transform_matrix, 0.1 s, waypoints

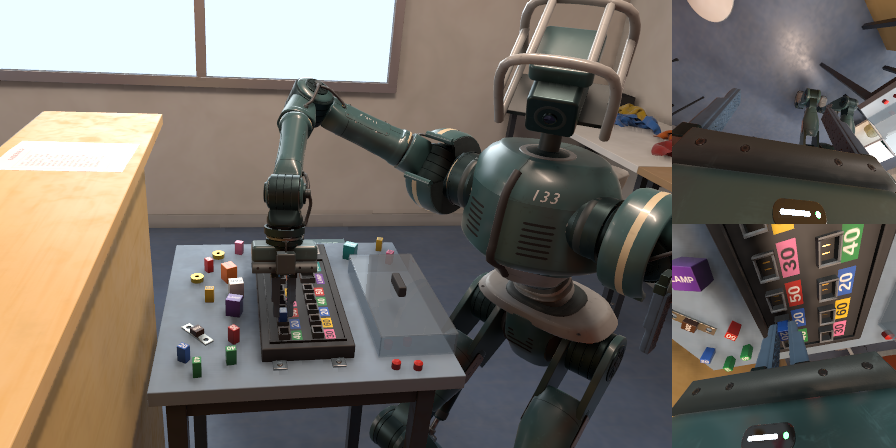R 487 -191 58, 12 17 -98, -84 54 -1, 13. L 390 408 262, 0 0 -100, 0 -100 0, 110. Base. Camera 1020 497 620, -62 -66 -41, -75 66 6
right matrix: -0.526 -0.842 0.120 0.487 -0.824 0.539 0.173 -0.191 -0.210 -0.008 -0.978 0.058; gripper: 0.013
left matrix: 1.000 0.000 0.002 0.390 0.000 -1.000 0.000 0.408 0.002 0.000 -1.000 0.262; gripper: 0.110
base: 0.000 0.000 0.000

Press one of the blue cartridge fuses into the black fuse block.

right matrix: -0.528 -0.843 0.103 0.487 -0.825 0.538 0.172 -0.191 -0.201 0.005 -0.980 0.042; gripper: 0.000
left matrix: 1.000 0.000 0.000 0.392 0.000 -1.000 0.000 0.408 0.000 0.000 -1.000 0.261
